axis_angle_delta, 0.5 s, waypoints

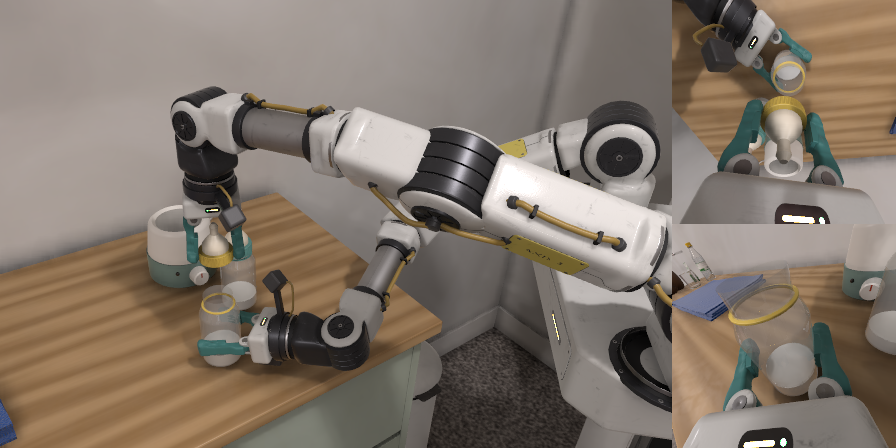R 616 58 926, 98 -9 -15, -9 -100 0, 60. L 616 39 1059, -1 0 -100, 93 37 0, 45. Camera 367 695 1531, 11 -84 -53, -99 -15 4

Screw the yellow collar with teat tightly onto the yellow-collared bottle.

right position: 0.0 0.0 -0.1; rotation: -0.57 0.49 -0.66 0.1; gripper: 5.0
left position: -0.4 1.4 -1.9; gripper: 3.6
